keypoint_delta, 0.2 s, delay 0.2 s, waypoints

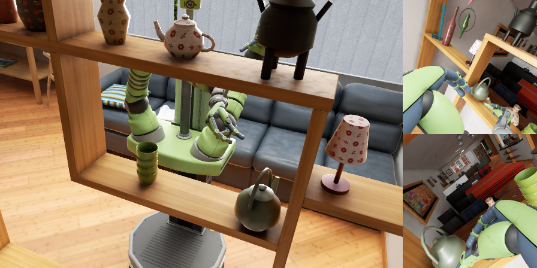R 143 570 944, 58 38 -73, -78 0 -62, 17, tips 17 18 147, 15 66 144, 6 34 80. L 223 386 1241, -63 58 -52, -62 4 79, 118, tips 15 27 141, 23 -110 144, 6 -110 144. Camera 721, 3 51 86, 100 -6 0

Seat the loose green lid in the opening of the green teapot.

done
